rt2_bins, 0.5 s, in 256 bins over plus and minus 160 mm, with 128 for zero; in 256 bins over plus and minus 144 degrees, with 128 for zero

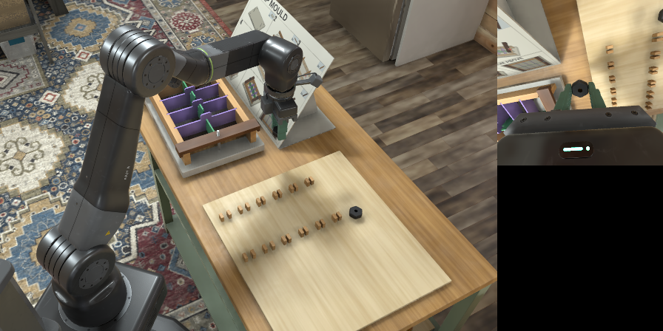R 543 -307 142, 0 0 -100, -81 -58 0, 32. Base. Camera -395 -523 1084, 63 20 -75, 30 -96 -1

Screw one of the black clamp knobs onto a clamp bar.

0 123 235 125 128 128 146 254 128 128 128
